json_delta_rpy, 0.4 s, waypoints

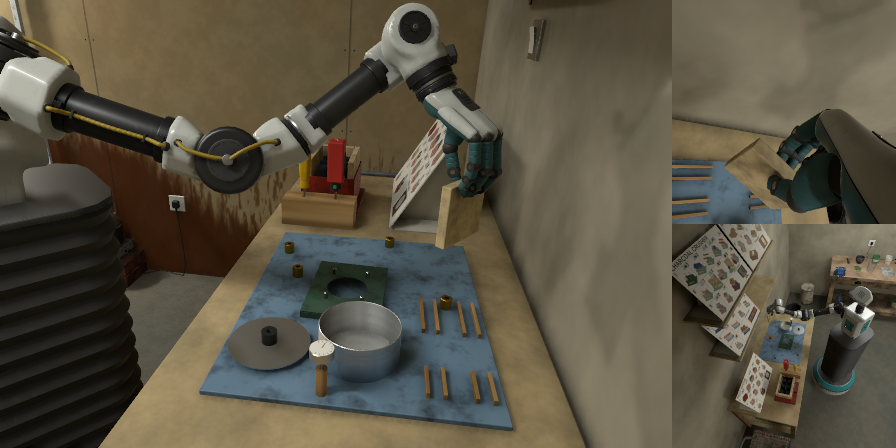R 510 -629 288, 0 0 -100, 26 -97 0, 11, tips 16 35 124, 20 62 125, 4 59 125, -12 56 122, -27 57 109. Base. Camera -63 -1005 505, 60 69 -40, 77 -64 3

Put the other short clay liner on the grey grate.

{"arm": {"position": {"x": 42.2, "y": 98.8, "z": 64.3}, "rotation": {"roll": 0.2, "pitch": 0.4, "yaw": -28.5}, "grip": 0.00, "thumb": {"thumb_x": -1.4, "thumb_y": 16.5, "thumb_z": -6.0}, "index": {"index_x": -0.2, "index_y": -9.0, "index_z": -2.9}, "middle": {"middle_x": -0.2, "middle_y": -4.6, "middle_z": -2.1}, "ring": {"ring_x": 0.3, "ring_y": -1.9, "ring_z": -0.9}, "little": {"little_x": 0.3, "little_y": -0.7, "little_z": 0.0}}}
